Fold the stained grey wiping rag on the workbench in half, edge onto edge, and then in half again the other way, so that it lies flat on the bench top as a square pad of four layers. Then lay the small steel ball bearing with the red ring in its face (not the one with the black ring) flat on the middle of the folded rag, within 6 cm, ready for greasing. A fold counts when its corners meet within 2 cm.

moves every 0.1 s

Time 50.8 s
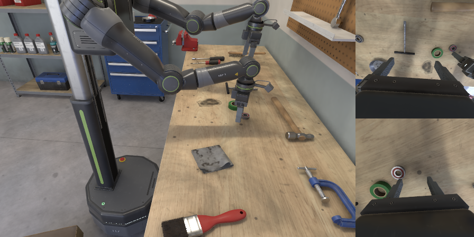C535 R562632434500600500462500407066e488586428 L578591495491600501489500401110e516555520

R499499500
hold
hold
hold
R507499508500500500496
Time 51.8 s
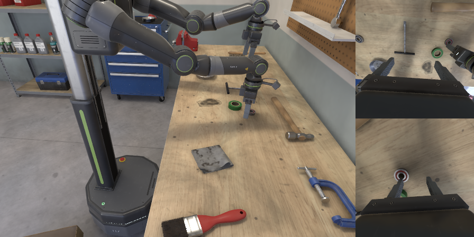C535 R573636444499600499463499407062e499570434 L578591495491600501489500401110e516555520

R497510500
R494507498
R493507498500500501460
R493507498499500501460
R493507498499500501460
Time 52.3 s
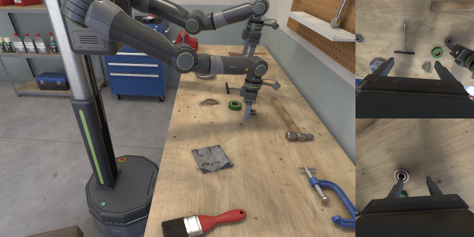C535 R573636444502600501463502407062e500568434 L578591495491600501489500401110e516555520

hold
R493506497498500502460
R493506497498500502460
R493507497498500501469
R493507497
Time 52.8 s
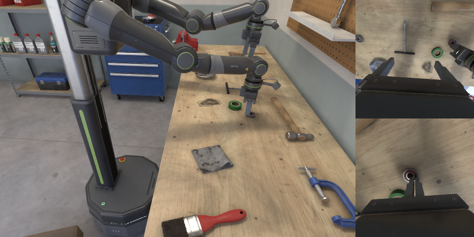C535 R573636444501600500463501407000e501568434 L578591495491600501489500401110e516555520

hold
hold
R493503497
R491495495
R490487494
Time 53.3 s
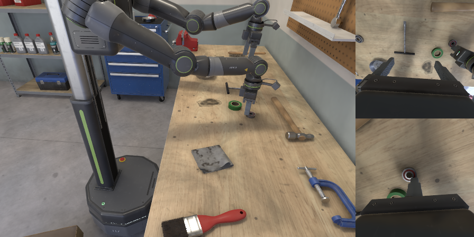C535 R572635443500600500463500407000e499571434 L578591495491600501489500401110e516555520

R492479494
R493481496
hold
R497498500
hold
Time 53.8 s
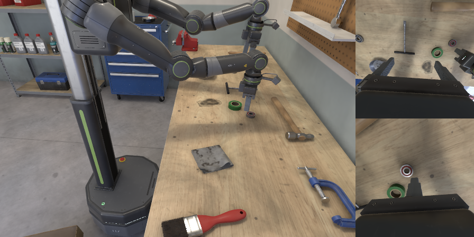C535 R571629442500600500463500407000e497574433 L578591495491600501489500401110e516555520

hold
hold
hold
R497499499
hold
hold
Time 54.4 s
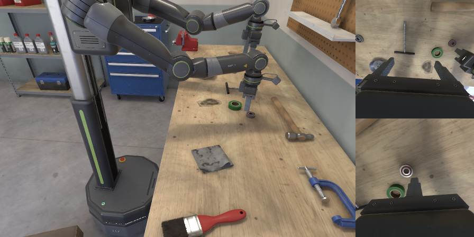C535 R571629441500600500463500407000e497575432 L578591495491600501489500401110e516555520

hold
R504498503499500497540
R510498505498500494540
R512499507498500493540
R511501507497500493540
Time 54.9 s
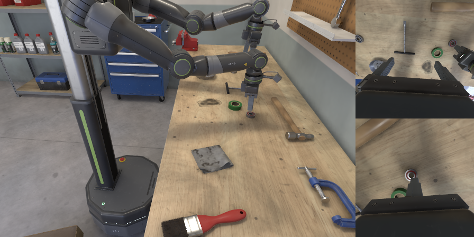C535 R576629444508600497463500407006e497573434 L578591495491600501489500401110e516555520

R507505505497500493540
R504508503498500493540
R500506501499500496539
R498501500
hold
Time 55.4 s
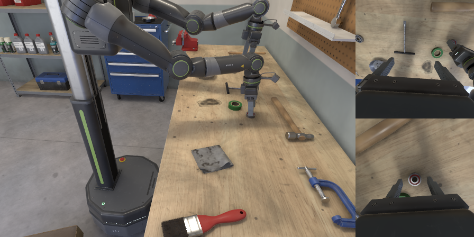C535 R578632445516599494463500407066e496575436 L578591495491600501489500401110e516555520

hold
R498505500500500499496
R497511500499500499486
R497511500
R498507500
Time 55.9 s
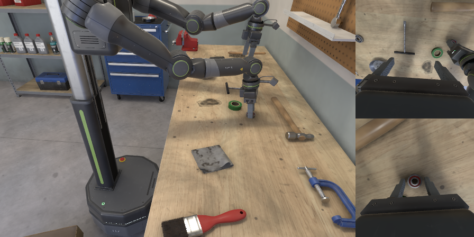C535 R578637445516598493463500407052e496575437 L578591495491600501489500401110e516555520

hold
hold
R497498500500500500460
R497499500500500500460
R497499500500500500461
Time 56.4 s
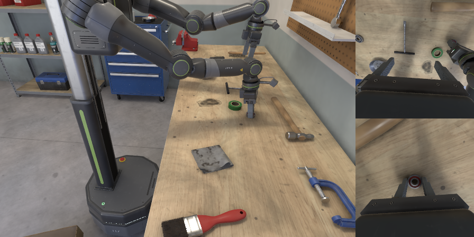C535 R578637445516598493462500407038e496575437 L578591495491600501489500401110e516555520

hold
R497497500
R496491498
R494483496
R493479495
R494479496
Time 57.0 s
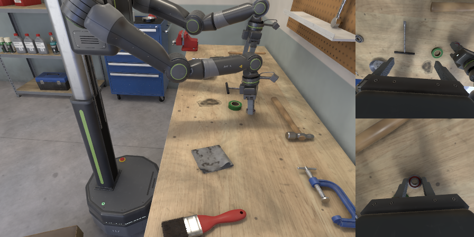C535 R576630443516598493462500407038e494578436 L578591495491600501489500401110e516555520

R496486497
hold
hold
hold
R491490491
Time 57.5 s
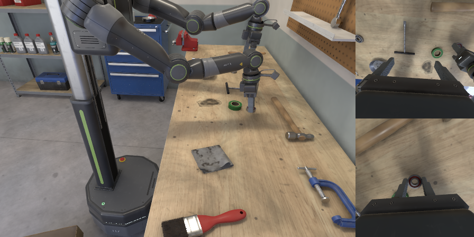C535 R576628443516598493463500407038e494578435 L578591495491600501489500401110e516555520

R482483480
R475482471
R471484466
R470489463500500500500
R469495462
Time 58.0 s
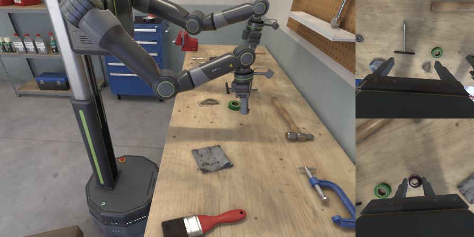C535 R562620425517598493463500407038e484590425 L578591495491600501489500401110e516555520

R468498461
R468499461
R469500461
R469500461
R469499462
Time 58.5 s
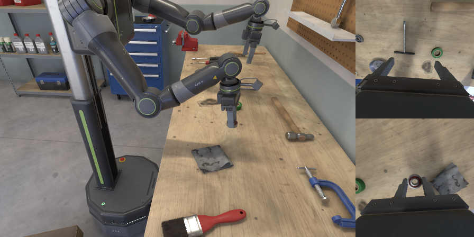C535 R545620403517598493463500407038e471598407 L578591495491600501489500401110e516555520

R469499463
R468499462
R469500462
R470506464
R473514468
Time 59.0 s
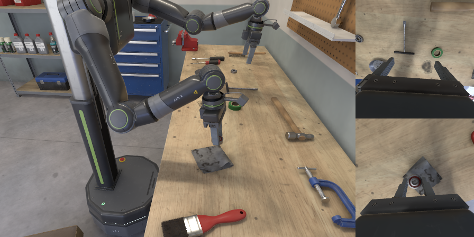C535 R529622382517598494463500407038e454598385 L578591494491600501489500401110e516555520

R482523479
R491529491
R497527498
R499520501500500500516
R499510501
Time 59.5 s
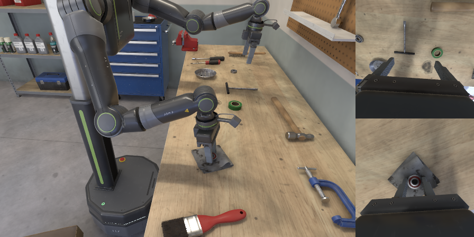C535 R525635377516598494463500407038e445600383 L578591495491600501489500401110e516555520

hold
hold
hold
hold
hold
hold
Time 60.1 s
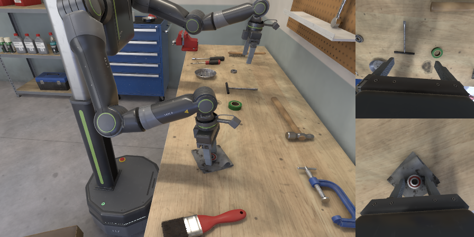C535 R525636377516598494463500407054e445600384 L578591495491600501489500401110e516555520

hold
hold
R500499502
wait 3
R497488502500500499500
R495477503500500498503
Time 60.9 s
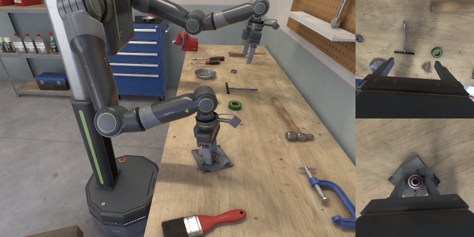C535 R525634378517598494463501407054e445600383 L578591495491600501489500401110e516555520

R493469504501499498500
R492464504501499498515
R492460504501500498500
R491460505502500498512
R492465505502499498500
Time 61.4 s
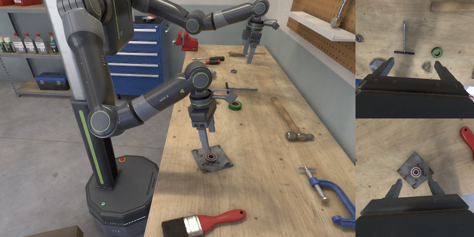C535 R521615380521598496463504407070e445594374 L578591495491600501489500401110e516555520

R493472504
R495483503
hold
hold
hold
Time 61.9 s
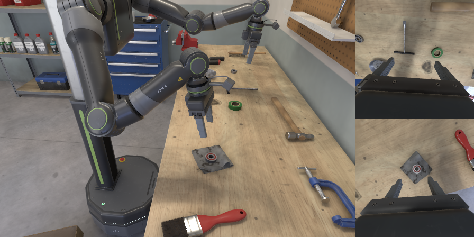C535 R520607380522598497464505407070e445590370 L578591495491600501489500401110e516555520

R499499501500500499500
hold
hold
hold
hold
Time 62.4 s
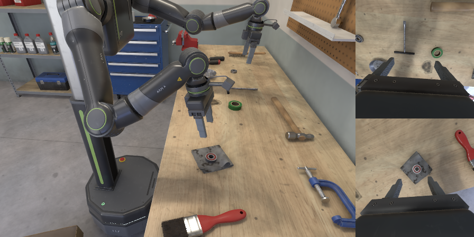C535 R520607380523597497464506407070e445590369 L578591495491600501489500401110e516555520

hold
hold
hold
hold
hold
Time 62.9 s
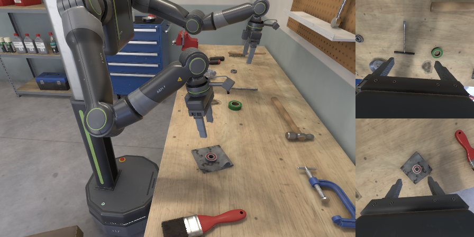C535 R520607380523597497464506407070e445590369 L578591495491600501489500401110e516555520

done
